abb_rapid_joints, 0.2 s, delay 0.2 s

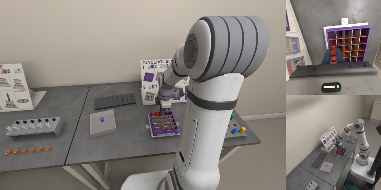R joints 4 13 127 0 40 86, 454 -30 869, -1 0 -100, -100 2 1, 18. Torso joints 402. Base. Camera 6 140 1439, 73 -9 -68, -12 -99 0
MoveAbsJ [4.4,13.4,126.7,0.0,40.2,86.5], vmax, fine, tool0;
g_MoveTo 17.7;
Set_torso [401.9];
Set_base [0.0,0.0,0.0];

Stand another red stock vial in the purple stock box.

MoveAbsJ [4.4,14.1,127.0,0.1,39.4,86.4], vmax, fine, tool0;
g_MoveTo 12.8;
